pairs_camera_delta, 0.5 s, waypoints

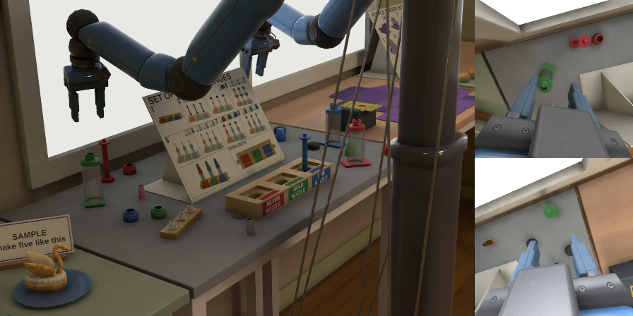R 47 -267 2326, -14 86 48, 74 -23 63, 52. L -366 -109 1815, -5 88 47, 88 -18 43, 52. Base. Camera 1554, -3 -94 -33

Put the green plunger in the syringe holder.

R: position x=+1 y=-1 z=-2 rotation rx=+0.1 ry=+0.0 rz=+0.0 | L: position x=+1 y=+0 z=-2 rotation rx=+0.1 ry=+0.0 rz=+0.0 | base forward=+19 left=-27 turn_left=+1.3
